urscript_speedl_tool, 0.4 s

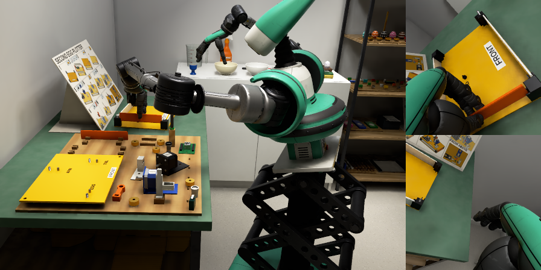R 48 327 1637, 0 100 0, -95 0 30, 96, tips 15 -12 123, 21 106 124, 4 106 125, -13 107 122, -28 104 102. L -212 471 1327, -2 100 -1, -6 -1 -100, 0, tips 15 -40 124, 23 -53 126, 5 -53 125, -10 -43 56, -22 -42 51. Base. Camera 1378, 1 38 92, 100 -3 0

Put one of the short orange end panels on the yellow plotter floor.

speedl(in_tool([0.000, 0.000, 0.000, 0.00, 0.00, 0.00]), a=5) # right
rq_move(0) # right
set_thumb([0.000, 0.000, 0.000]) # right
set_index([0.000, 0.000, 0.000]) # right
set_middle([0.000, 0.000, 0.000]) # right
set_ring([0.000, 0.000, 0.000]) # right
set_little([0.000, 0.000, 0.000]) # right
speedl(in_tool([-0.001, 0.000, 0.009, 0.00, 0.00, 0.00]), a=5) # left
rq_move(255) # left
set_thumb([0.000, 0.000, 0.000]) # left
set_index([0.000, 0.000, 0.000]) # left
set_middle([0.000, 0.000, 0.000]) # left
set_ring([0.000, 0.000, 0.000]) # left
set_little([0.000, 0.000, 0.000]) # left
set_base([0.000, 0.000, 0.000])
